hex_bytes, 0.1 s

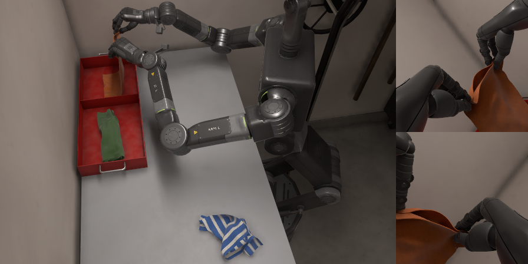R -330 978 1298, -70 72 -3, -71 -70 -4, 0, tips 16 41 125, 23 53 126, 8 52 126, -12 47 122, -28 49 109. L -315 988 1175, -56 71 42, 57 70 -43, 0, tips 16 -40 126, 22 -52 126, 4 -47 125, -13 -47 122, -28 -49 110. Base. Camera 1234, 0 79 62, 100 0 0

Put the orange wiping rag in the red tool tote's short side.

7EF76B80D82E7E680FFE78008008008008008008008008008008008008008008008488758227DE814812FFF800800800800800800800800800800800800800800800800800800
